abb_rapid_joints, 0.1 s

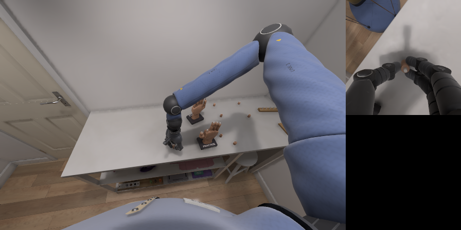R joints 99 14 -122 127 -61 -10 151, 494 6 896, 0 -1 -100, 67 74 0, 7, tips 0 -16 177, 15 14 179, -15 14 178. Torso joints 791. Base. Camera 137 0 1605, 66 3 -75, 4 -100 0
MoveAbsJ [99.2,13.8,-121.7,127.4,-61.4,-10.1,151.0], vmax, fine, tool0;
g_MoveTo 7.1;
Set_thumb [0.0,-15.6,176.7];
Set_index [15.2,13.8,178.7];
Set_middle [-15.2,14.2,178.3];
Set_torso [791.5];
Set_base [0.0,0.0,0.0];

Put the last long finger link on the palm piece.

MoveAbsJ [102.7,18.6,-120.9,130.5,-62.1,-7.5,149.8], vmax, fine, tool0;
g_MoveTo 0.0;
Set_thumb [0.0,-12.2,175.6];
Set_index [15.2,9.5,177.0];
Set_middle [-15.2,12.3,177.5];
Set_torso [795.9];
Set_base [0.0,0.1,0.0];
